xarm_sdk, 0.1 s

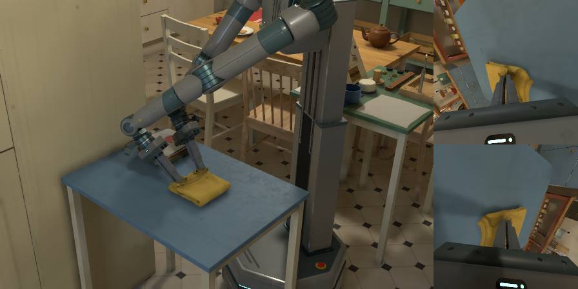R 460 138 850, -19 69 -70, -35 62 70, 3. L 567 194 851, -49 52 -70, 35 -62 -70, 5. Base. Camera 1013 1886 1977, -29 -82 -49, -94 33 1
right.set_servo_cartesian([460.1, 138.3, 849.6, 134.8, 7.2, -157.8])
right.set_gripper_position(23)
left.set_servo_cartesian([566.7, 194.0, 850.5, -134.7, 7.4, 36.5])
left.set_gripper_position(34)
base.move(0.0, 0.0, 0.0)

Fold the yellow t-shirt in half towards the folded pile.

right.set_servo_cartesian([463.2, 132.1, 847.2, 135.1, 7.2, -157.7])
right.set_gripper_position(9)
left.set_servo_cartesian([569.2, 188.5, 848.4, -135.2, 7.0, 36.4])
left.set_gripper_position(22)
base.move(-0.1, 0.1, 0.0)
